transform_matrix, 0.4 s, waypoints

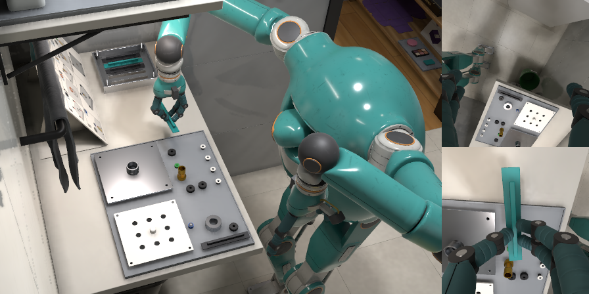R 382 -274 116, 0 0 -100, -100 -2 0, 2, tips 0 -11 145, 12 8 146, -12 10 147. L 339 320 320, -1 0 -100, 96 26 -1, 126, tips 0 75 145, 12 -74 147, -12 -74 147. Base. Camera 849 885 1350, -33 -59 -74, -90 42 6
right matrix: 0.025 -1.000 -0.005 0.382 -1.000 -0.025 0.001 -0.274 -0.001 0.005 -1.000 0.116; gripper: 0.002; thumb: 0.000 -0.011 0.145; index: 0.012 0.008 0.146; middle: -0.012 0.010 0.147
left matrix: -0.264 0.964 -0.009 0.339 0.965 0.264 0.002 0.320 0.005 -0.008 -1.000 0.320; gripper: 0.126; thumb: 0.000 0.075 0.145; index: 0.012 -0.074 0.147; middle: -0.012 -0.074 0.147
base: 0.000 0.000 0.000

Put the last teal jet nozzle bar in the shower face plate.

right matrix: -0.519 -0.855 -0.008 0.391 -0.855 0.519 -0.005 -0.388 0.008 0.004 -1.000 0.119; gripper: 0.000; thumb: 0.000 -0.001 0.140; index: 0.012 0.003 0.144; middle: -0.012 0.000 0.143
left matrix: -0.259 0.966 -0.015 0.339 0.966 0.259 0.006 0.320 0.010 -0.013 -1.000 0.319
